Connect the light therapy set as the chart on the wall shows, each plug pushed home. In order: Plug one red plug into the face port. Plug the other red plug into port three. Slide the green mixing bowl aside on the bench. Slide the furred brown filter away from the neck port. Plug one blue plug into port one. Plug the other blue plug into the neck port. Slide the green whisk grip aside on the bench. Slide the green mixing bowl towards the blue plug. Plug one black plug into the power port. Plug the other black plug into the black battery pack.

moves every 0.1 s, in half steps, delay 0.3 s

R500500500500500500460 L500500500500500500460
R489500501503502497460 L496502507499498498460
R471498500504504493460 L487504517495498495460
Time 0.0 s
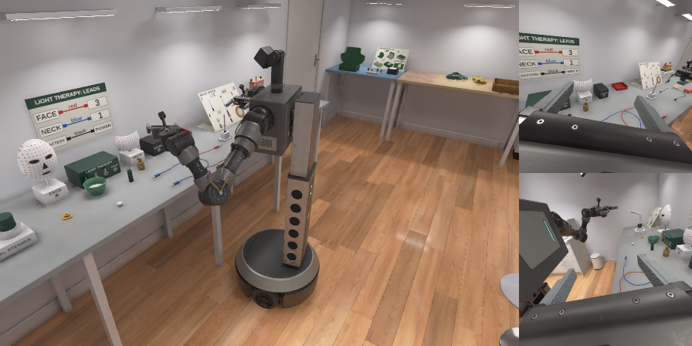C530 R466659723465507407406498535110e549683792 L393637588458507591590513540110e459681514

R445496504508508486460 L477506531492496490460
R420498505512514478460 L468510543492492485460
R403496507516518473465 L461514554488490482465
R397496505518520472500 L457514559486490482500
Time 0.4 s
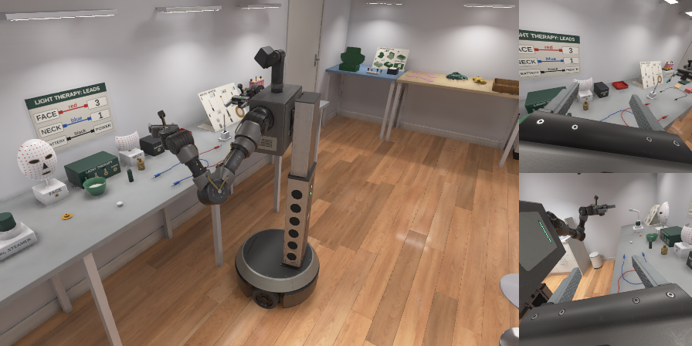C530 R462659723464510407407501536084e546682793 L391638590458510590590512541084e458679514

R395494507518522472500 L456514563485488479500e439438510
R397496507516522471500 L455516560487486480500e430448529
R395494507516524471500e400430496 L454516564487486480500e418458548
R395494507518524474500e412414497 L453516566485486479500e413460561
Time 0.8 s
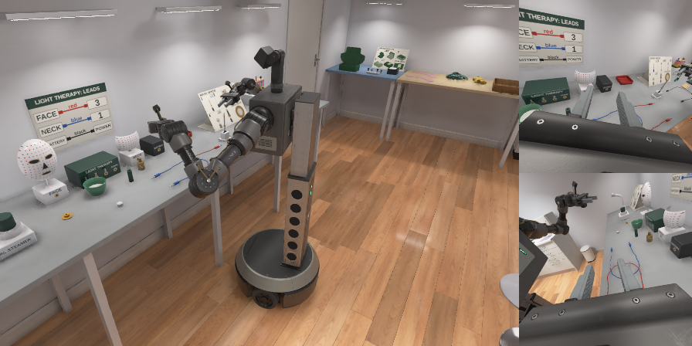C530 R443658724457527414413513548042e527675795 L383641601454523586589505546042e450669513

R396496509517526476500e419410493 L453514566485486479500e416452564
R396496509515528475500e420414482 L454512564484484481500e425444563
R396494509515528477500e421408477 L456514565484484481500e433440563
R396492509516530478500e423402469 L456514565486484482500e439436566
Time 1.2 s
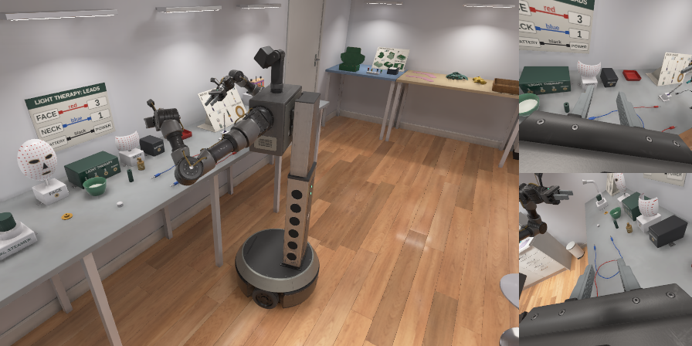C530 R421657726451545425425523562042e506662795 L374644614451538578584497554042e434660522

R396494509516530478500e426402459 L457514565486484482500e444434570
R396492509514530479500e423406446 L459512568484482481500e443432580
R398488510513532481500e428404437 L467508570484482481500e448428583
R401482513515532481500e428404422 L476504572486482484500e459422584
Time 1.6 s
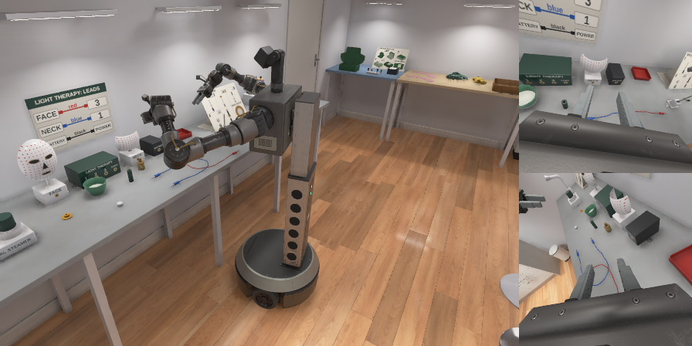C530 R400656728447560440443527578042e490643790 L365647628449552568577492563042e421648535

R440472515515532483500e451408435 L495498563486482484500e466418578
R498458516515534483500e492412469 L516494548486480484500e478422575
R554456517514534485500e528414503 L542484530486480484500e494410554
R586462517516534486500e549416517 L565478513485480486500e510390532
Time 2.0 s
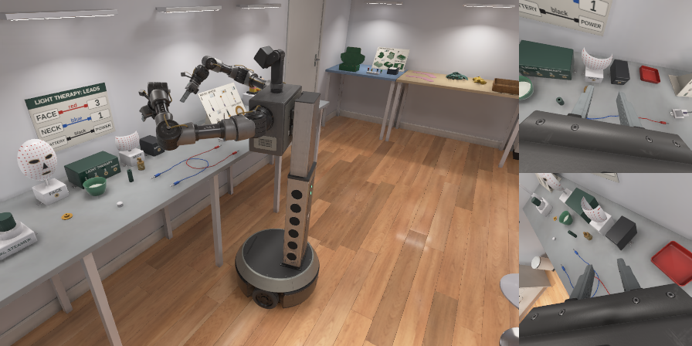C530 R380653730446573457464526590042e475624778 L358649642449565556568490573042e411634551

R602474515514534487500e557418518 L577474492485480486500e525378513
R605478512514534487500e559412510 L579476476485480486500e536380506
R601482509514532487500e560410500 L575480469485480486500e542388507
R599480508514532487500e558406487 L573480468485480486500e545396510
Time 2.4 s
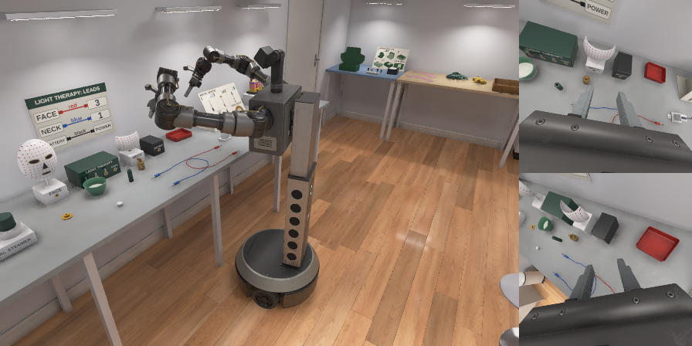C530 R391646734447582478489519598042e478607775 L367646647450576542556491583042e409616562

R601480511513534489500e560404477 L570482469485482486500e544410514
R601480511515534492500e561404465 L565480474487484488500e544422514
R587482509512528493500e554416461 L555484480488486491500e539434515
R565486505510520492500e543434464 L544488483492488492500e536444512
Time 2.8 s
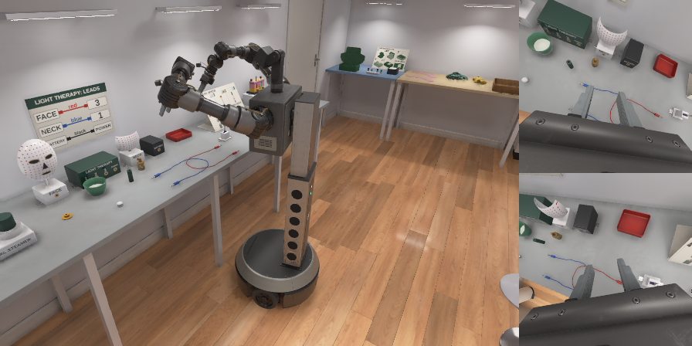C530 R409642735450586496510511599042e491589776 L381642641452583529544495590042e417593563

R537492502505512495500e525460476 L525494490495492495500e525462509
R514500502503506497500e510482486 L509498496
L500500500499500498500
hold
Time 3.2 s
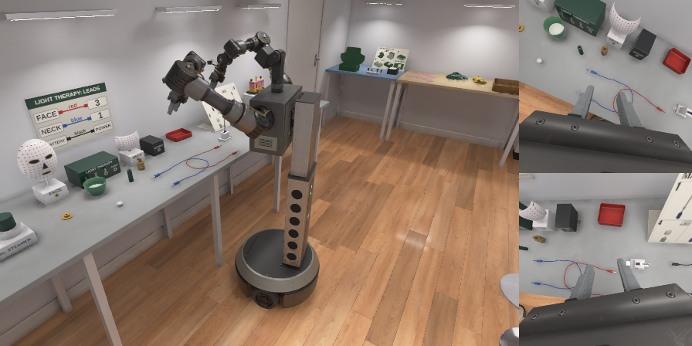C530 R428638737455588514531501595042e502572770 L393639636455588516533500594042e425579565

hold
R502498499
hold
R502498499 L502500501
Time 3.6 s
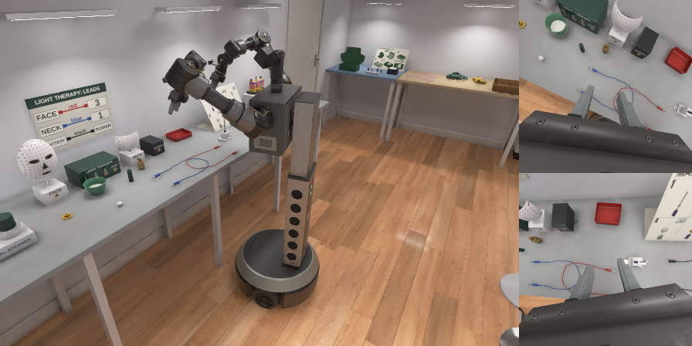C530 R428639738456588515533500594042e503570768 L393639636456588515533500594042e427577565

R501498498
hold
hold
R502502499 L502500501
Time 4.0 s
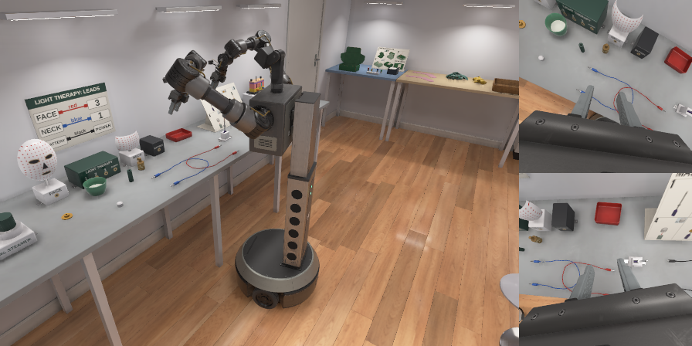C530 R429638737456588515533500594042e503570768 L394639636456588515533500594042e427577565

R504508493498506499500 L504506509498506499500e504492507
R509518484495514496500e493488481 L506516522497514497500e507486514
R512530472493524494500e485480465 L510528540495524495500e501488525
R516538465491530494500e474484460 L513538551494530492500e489502534
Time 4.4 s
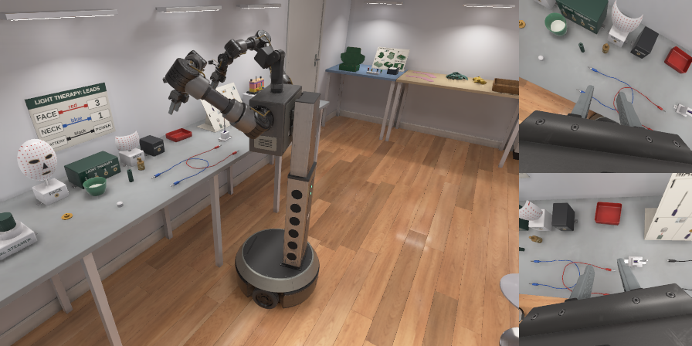C530 R429638737456588515533500594042e503570768 L394639636456588515533500594042e427577566

R517544459489534493500 L513542558492534492500e479514540
R518546457490536491500 L513546559494536490500e474522541
R520546458492538492500 L514546562496538491500
R520546458494538492500 L516546562496538493500
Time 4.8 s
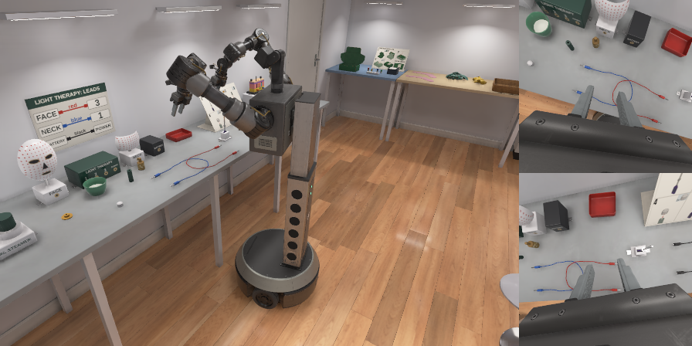C530 R432645731462591518549503587042e500567762 L396645645463591519549502587042e427575570

R522546456493538494500 L519544561498538493500
R520544458493538494500 L517544560498538493500
R522546458493540494500e463498444 L516544562500538494500
R520546458496540493500e465496437 L516544562500540494500
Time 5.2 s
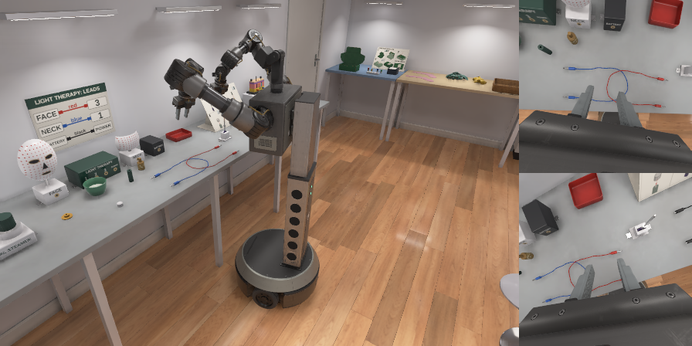C530 R435654722472594522571505571042e491568754 L399654657474594523570502571042e422580579

R520546458498538493500e462506442 L517544560502538494500
R520546456497538495500 L515544558502538494500
R521546460499538496500 L515544560504538495500
R521548460499540496500 L516544564503540497500
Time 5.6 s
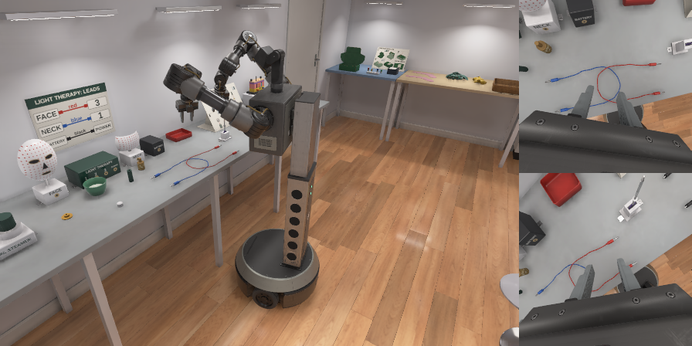C530 R439662715481595524586504551042e482568744 L402662669484595527585499552042e417586589

R521548462499538496500 L516544562505538497500
R520550464501538496500 L517544560507538496500
R523552467503540497500 L517544559507538496500
R523554469504540495500 L517544559507538498500
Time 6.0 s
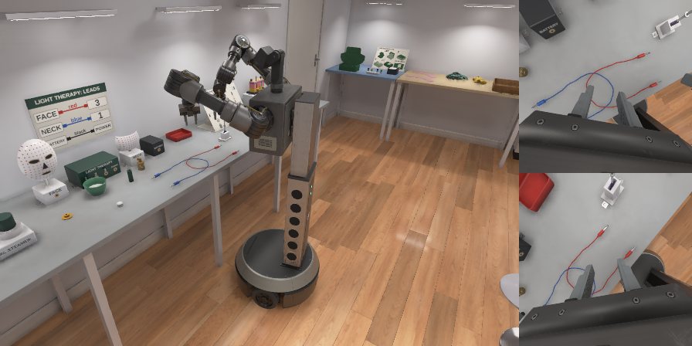C530 R443673705493596528597501523042e473573734 L406673682497595532597495524042e414593598

R523556475503538497500e464542465 L519546559509538498500e498534547
R524556482505538497500 L522548558511536497500
R524558488507538498500 L522548556511536497500
R523560490507538496500 L523550554513536499500
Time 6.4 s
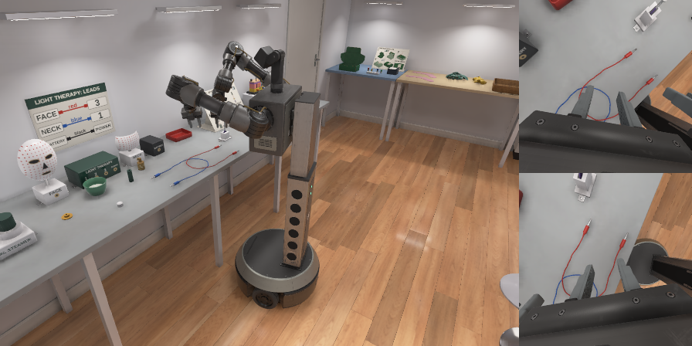C530 R448684699504595530600498495042e464581727 L409682694508593535600492497042e412601608

R523560500509538498500 L522552549513536499500
R523558508509538498500 L522554548513536497500
R522558516511538499500 L527552547515536498500
R521558520511536499500 L528554543516536500500
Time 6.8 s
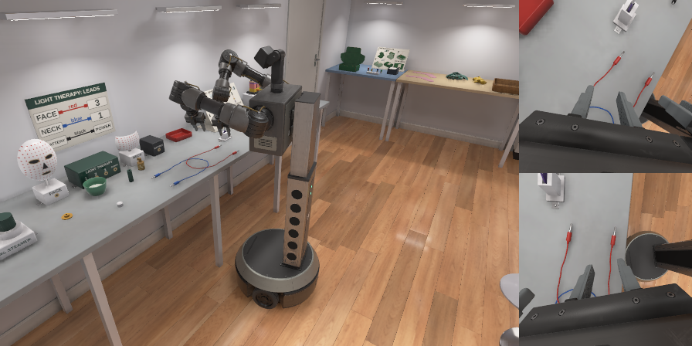C530 R452696696514594532595497468042e457591721 L414692706520590539595492471042e412609617

R523564523509530498500 L531556539516534500500
R522568525507522498500e484556514 L532560536517532498500
R520562524504512499500 L533566538513524499500
R516548519 L535572539508516500500
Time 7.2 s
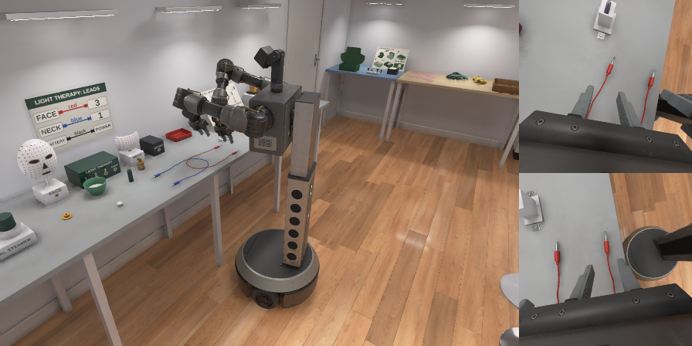C530 R457708700524591534583499444042e452604721 L419703715531586541584495446042e413619626

R509526511 L530560533
L523546523502502501500
L511522513
L505508504
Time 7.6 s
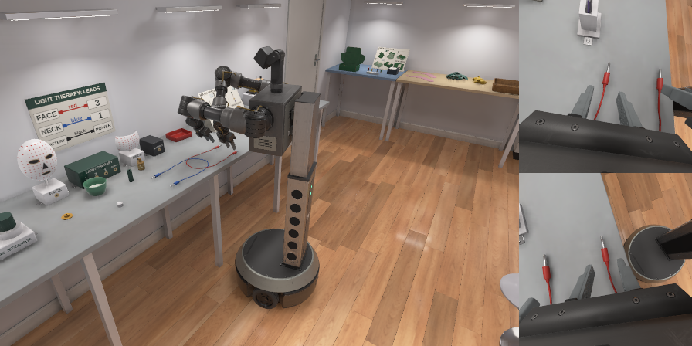C530 R461720704527590535579500438042e449614723 L426717722538582542575499434042e416631634

R500500500 L500502500
hold
hold
hold
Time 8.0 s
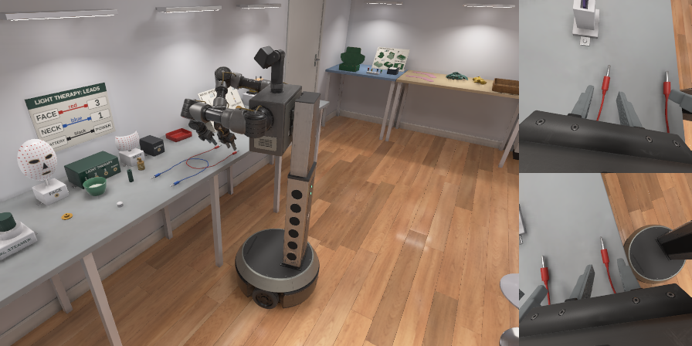C530 R461720704527590535579500438042e449615724 L428721725538582542575500433042e418636638

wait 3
R498500501
L498498499
hold
hold
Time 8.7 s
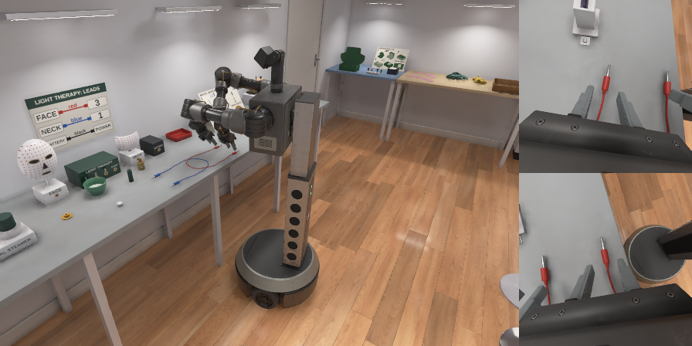C530 R461720704527590534579500438042e449615724 L428721725538582543575500434042e418636638

hold
R503510503 L505510505
R509522506 L511520511
R513536514 L518532517
R514542516 L519538520
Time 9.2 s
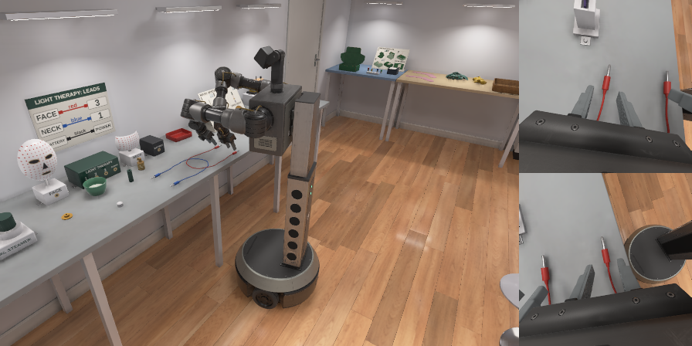C530 R461720704527590534579500438042e449615724 L428721725538582543575500434042e418636637

R512538516 L518536519
R509528511 L513526514
R507516506 L509514506
L503504503
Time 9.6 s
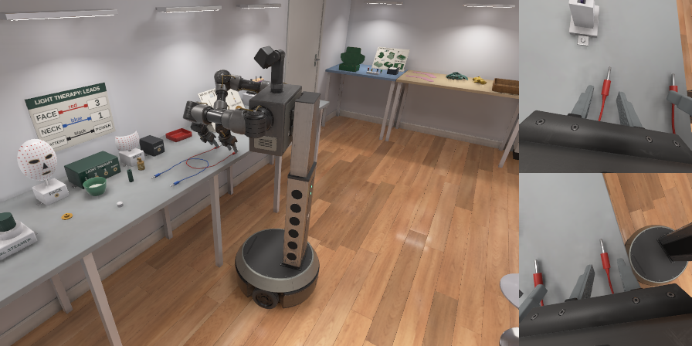C530 R463727707527590535579500438042e448621726 L431727727538582542575500434042e420641641

hold
hold
hold
R500500500500500500460 L500500500502500501460
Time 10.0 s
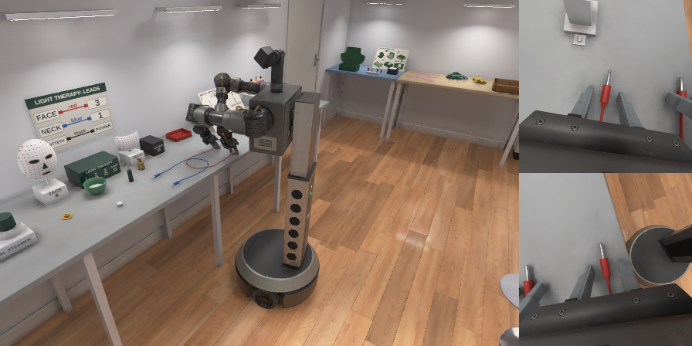C530 R464731708527590534579500438042e448624727 L433730730538582543575500434042e422644643

R501500498500500500460 L500500500502500501460
R501500498500500500460 L501500498500500500460
R500498500500500500462
L500500500500500500474
R500500500
